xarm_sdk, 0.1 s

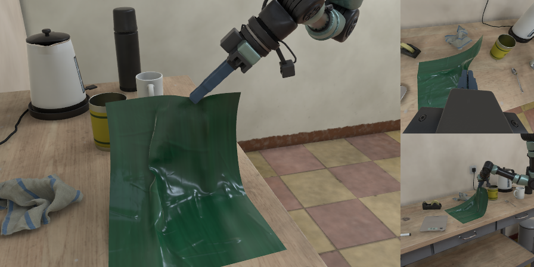R 411 190 210, 71 2 -70, 2 -100 0, 2. Camera 348 889 490, 7 -89 -46, -100 -8 -1
arm.set_servo_cartesian([410.6, 189.5, 209.8, 180.0, -45.3, 1.4])
arm.set_gripper_position(17)

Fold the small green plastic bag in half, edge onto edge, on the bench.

arm.set_servo_cartesian([410.6, 189.2, 209.8, 180.0, -45.3, 1.3])
arm.set_gripper_position(46)
